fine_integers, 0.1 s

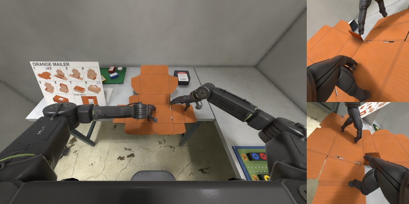R 510 -197 897, -7 -14 -99, 49 86 -15, 81, tips 20 23 103, 22 121 81, 4 129 85, -16 122 81, -33 103 71. L 480 12 864, 0 0 -100, -92 38 0, 72, tips 13 -1 104, 18 -90 103, 3 -82 105, -11 -76 102, -23 -77 91. Base. Head 0 52. Camera 128 -3 1449, 62 0 -78, 0 -100 0
50953,-19682,89739,-7940,-29944,2343,8060,1979,2340,10312,2233,12065,8114,366,12939,8509,-1580,12192,8131,-3262,10345,7147,47960,1250,86438,17429,-26131,11,7174,1303,-145,10423,1823,-8966,10272,315,-8190,10464,-1064,-7596,10217,-2312,-7720,9090,0,0,0,-9,8998

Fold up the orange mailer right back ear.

47666,-24831,89344,-8421,-29723,2349,8060,1970,2318,10315,2223,12053,8129,356,12932,8518,-1581,12131,8162,-3267,10346,7144,48186,1397,87558,15440,-27343,-8,8060,1203,1355,10123,1723,-7566,10572,315,-8490,10564,-1061,-7562,10215,-2303,-7771,9120,-27,3,1,-2,8994
